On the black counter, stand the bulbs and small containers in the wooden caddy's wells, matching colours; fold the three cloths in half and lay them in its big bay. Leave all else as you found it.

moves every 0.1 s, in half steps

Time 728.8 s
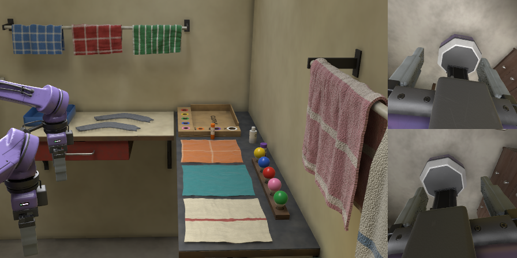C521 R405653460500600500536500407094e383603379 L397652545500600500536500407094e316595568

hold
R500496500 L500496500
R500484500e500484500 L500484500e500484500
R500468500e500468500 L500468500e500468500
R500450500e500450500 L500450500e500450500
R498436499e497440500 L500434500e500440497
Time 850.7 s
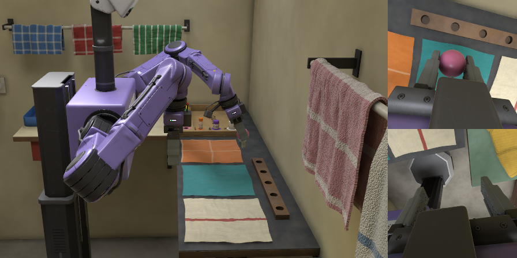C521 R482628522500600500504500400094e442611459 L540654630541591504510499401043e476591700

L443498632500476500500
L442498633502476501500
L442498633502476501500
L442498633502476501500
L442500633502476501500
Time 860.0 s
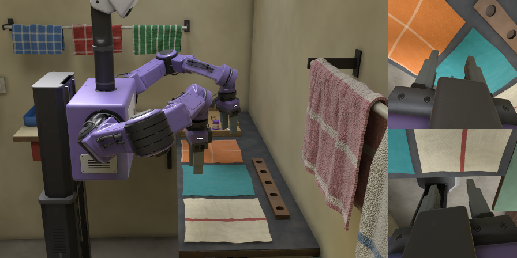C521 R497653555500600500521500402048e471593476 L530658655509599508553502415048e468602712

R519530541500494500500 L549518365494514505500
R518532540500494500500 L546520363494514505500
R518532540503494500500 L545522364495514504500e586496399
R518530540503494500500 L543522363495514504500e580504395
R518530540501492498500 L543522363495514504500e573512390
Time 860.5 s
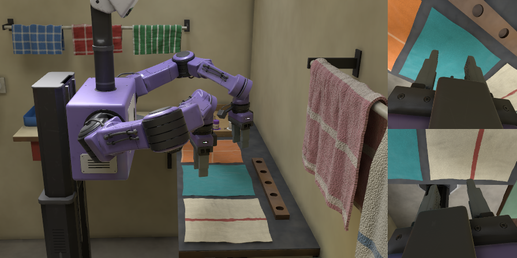C521 R501659564500600500525500403048e480594483 L539662626505600504544501410048e485600693

R518530540500492500500 L543522363496514505500e566516382
R518530540500494500500 L545522364496514505500e558520377
R518530540500494500500 L544520366496514505500e549526375
R517528537 L541520376495514504500
R515524533501494498500 L536516390496512502500
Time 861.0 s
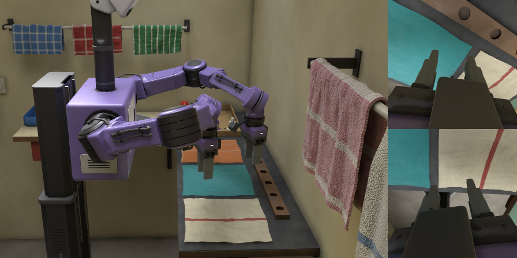C521 R505665572500600499529499404048e487595491 L547666600501600502535501406048e497604669

R512520528 L528514414496510502500
R507514520 L523510435
R503508512500498500500 L516506462
L510502480498502499500
R500502503
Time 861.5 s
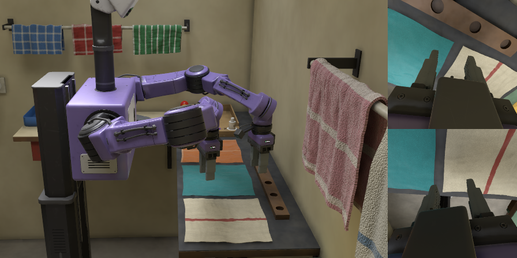C521 R506668575500600500531500405048e490596494 L550668589500600500532500405048e499607656

hold
hold
hold
B500500496
B500500483
B500500464
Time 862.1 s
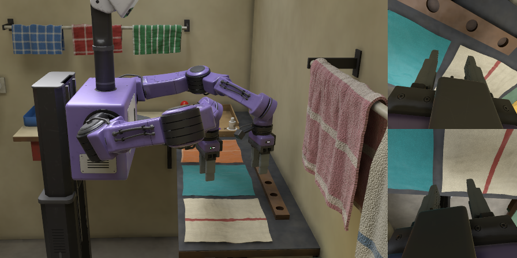C521 R506668573500600499529499404048e489596493 L550668586500600500529500404048e500607654

L500500497 B500500445
R499500494 L499500494 B500500435
L499500494 B500500431
B500500436
B500500446
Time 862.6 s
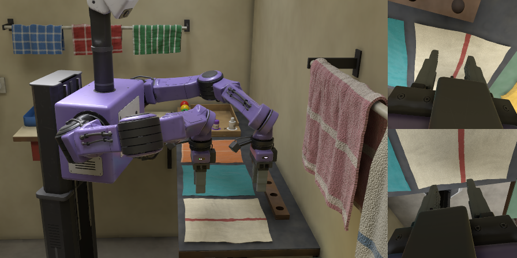C521 R499668552500600500507500400048e466596479 L546668555500600500507500400048e511607634

B500500463
L500500503 B500500482
hold
R502498504 L501500506
hold
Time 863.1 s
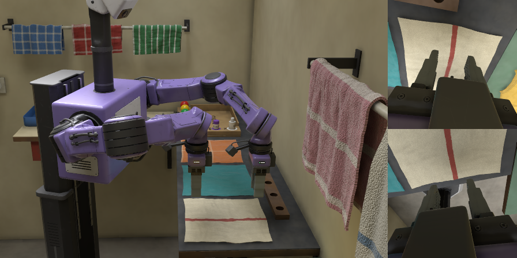C521 R497668548500600500502500400048e458596476 L544668549500600500503500400048e514607627

hold
hold
R500510500 L500510500
R500522500 L500520500
R500538500 L500538500
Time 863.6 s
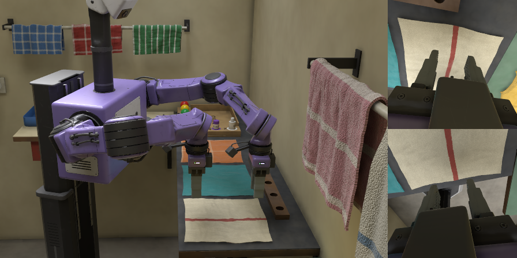C521 R497669548500600499502499400048e459596476 L544669549500600500503500400048e514607627

R500550500 L500550500
R500560500e514530501 L500560500
R499564502e516536499 L502562501
R500564500e516538499 L502564501e501536498
R500564500e513536499 L502562501e502538497
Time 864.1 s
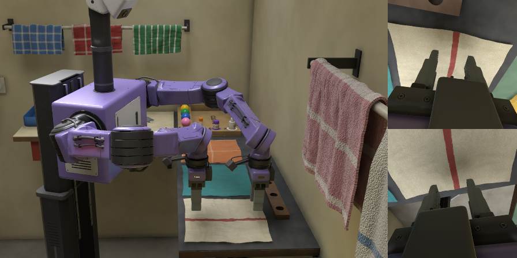C521 R497681548500600500502500400048e461602476 L544681549500600500503500400048e514612627

R500558500e512534501 L500558500
R500552500 L500550500
R500540500 L499540502
R499532502 L499530502
L500520500
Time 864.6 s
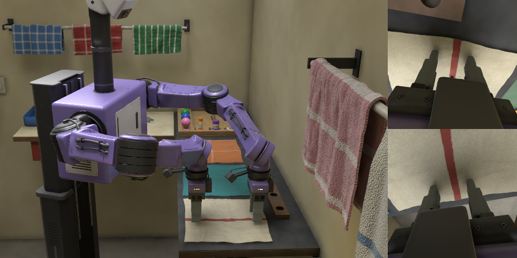C521 R497690548500600500502500400048e463607477 L544690549500600500503500400048e515617626

R499510502 L500510500
hold
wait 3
R500502500 L500502500
R500504500 L500504500
R500506500 L500508500
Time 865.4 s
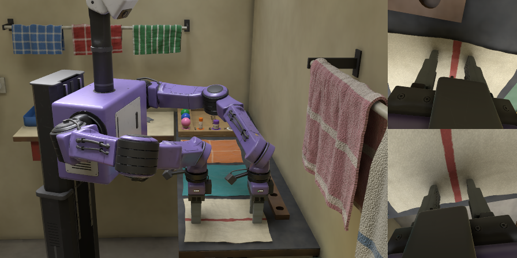C521 R497691548500600500502500400048e464608477 L544691549500600500503500400048e515618626

R500506500 L500508500
R500506500 L500508500
R500506500 L500508500
R500508500 L500508500
R500508500 L499510502
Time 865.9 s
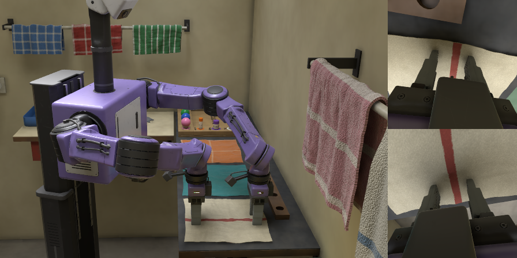C521 R497692548500600500502500400048e464608477 L544692549500600500503500400048e514619626

R500508500 L499510502
R500508500500500500493 L499510502500500500494
hold
R501506498500500500500 L498508499
hold
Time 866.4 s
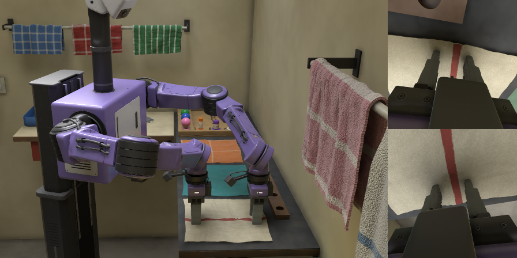C521 R497692549500600500502500400042e464609477 L544692550501600500503500400043e514619626

R501506498500500500496 L498506499500500503495
hold
R501504498500500500493 L500508500500500503494
hold
R500506497500500500495 L500506500500500500494
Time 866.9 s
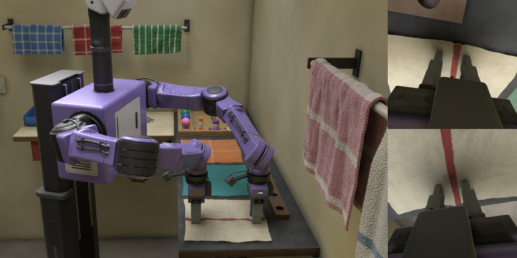C521 R497692548500600500502500400033e464609477 L544692549500600500503500400034e514619626

hold
R500506500500500500495 L500508500500500500495
hold
R500504500500500500494 L500506500500500500494
hold
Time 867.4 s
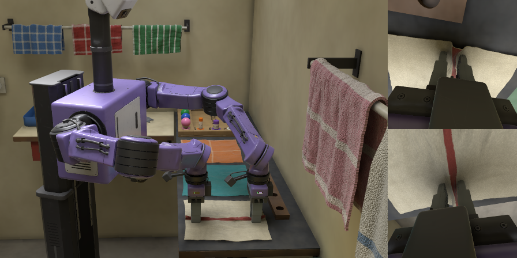C521 R497692548501600500502500400020e464608477 L544692549500600500503500400020e514619626

R500506497499500502495 L500508500500500500494
hold
R501506498500500500494 L500506500500500503495
hold
R501506498500500500497 L501508498500500503496
